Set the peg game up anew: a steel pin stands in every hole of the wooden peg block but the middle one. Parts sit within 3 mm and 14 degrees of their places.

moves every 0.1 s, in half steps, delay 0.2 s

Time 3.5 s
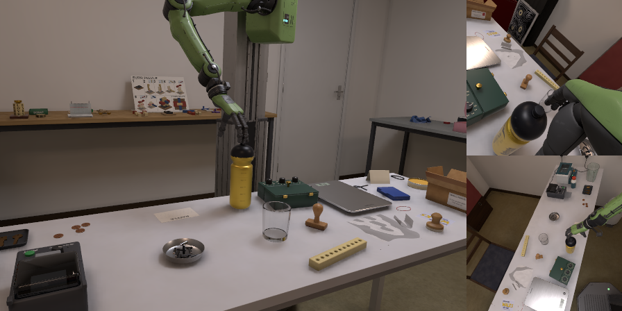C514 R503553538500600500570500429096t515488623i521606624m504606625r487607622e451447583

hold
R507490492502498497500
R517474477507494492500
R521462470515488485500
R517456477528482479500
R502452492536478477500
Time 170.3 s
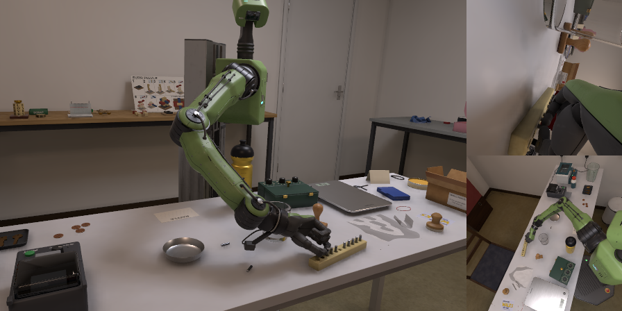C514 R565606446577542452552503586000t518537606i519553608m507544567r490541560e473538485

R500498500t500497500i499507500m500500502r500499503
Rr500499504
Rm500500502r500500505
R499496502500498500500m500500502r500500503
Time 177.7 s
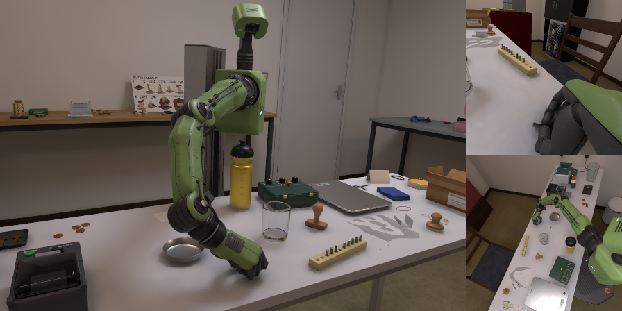C514 R514613435517589543593500464000t518537605i520554607m507544566r490541559e476532479

R546476491473472483500
R553478491466468479500
R554482493464468478500
R550488496463468477500
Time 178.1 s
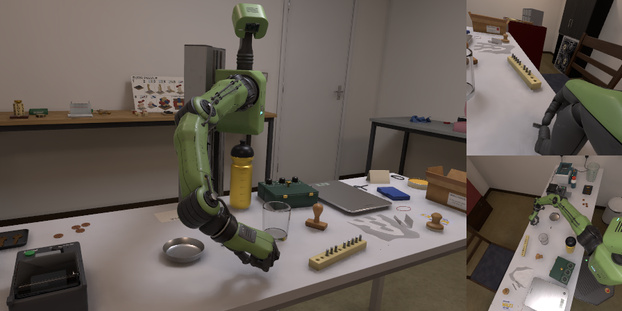C514 R522608433519592533597486482000t518537606i519553607m507544567r490541559e479531478

R546492500462468479500t500502499r500500501
R539496504462468479500t500503499i500497499
R537500507462468479500m500501499r500500499
R534500510462468479500r500501498
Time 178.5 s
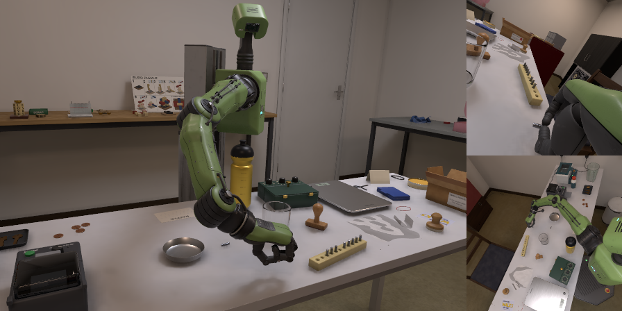C514 R533605431529595512595470512000t518537606i519554607m507543567r490541560e480531478

R531498510462468479500
R527494508462468479500t500502499r500500501
R526490510462468479500m500500501
R526484510463468477500
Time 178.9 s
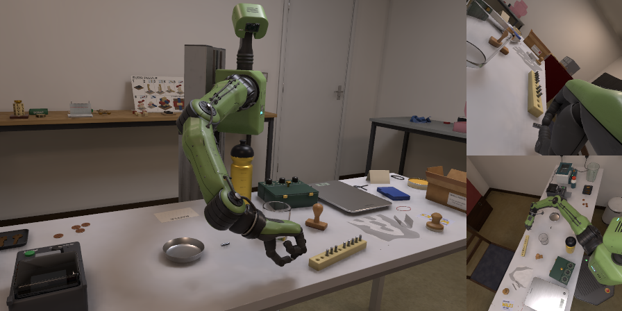C514 R541605432543590494582464544000t518537606i519553608m507544566r490542558e480532478

R526482510463468477500
R528482511463468477500
R529482514463470477500
R531484518463470477500
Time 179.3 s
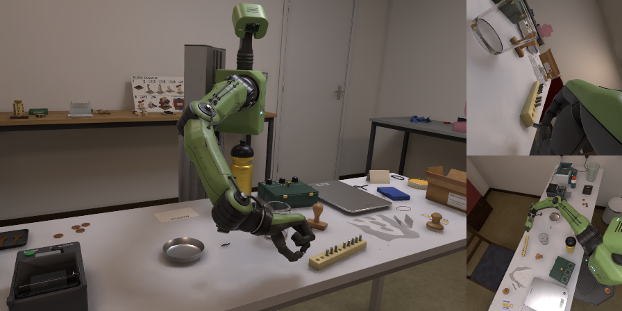C514 R547601434560578482563468571000t518537606i519553608m507544567r490542560e480533478

R533488523461470476500
R536492527461472476500
R536496529464474478500
R530496528470480483500
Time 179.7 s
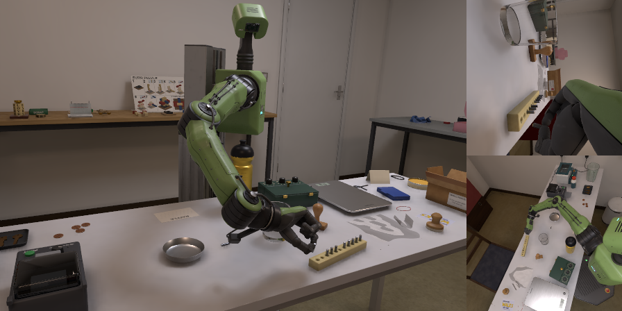C514 R555598438577559477540482590000t518537606i519553608m507544567r490542560e480533478

R522496522477486487500
R511498513
hold
R500500500500498500500
